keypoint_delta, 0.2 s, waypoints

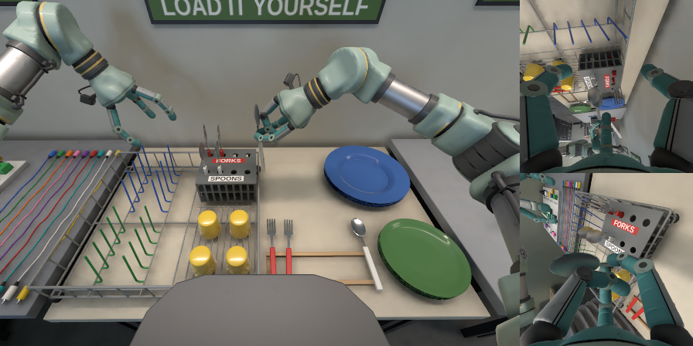R -3 323 451, -74 66 8, 64 74 -21, 13, tips 0 25 108, 10 4 145, -8 3 144. L -278 320 487, 42 90 8, -42 11 90, 109, tips 0 63 146, 54 -31 147, -54 -31 146. Base. Head 0 46. Camera 1330, 0 72 69, 100 0 0

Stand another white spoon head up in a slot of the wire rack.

R456522530481466480458452492t500500501i494499498m505499498 L499500500499501504503500496t500500500i500500500m500500500 B500500500
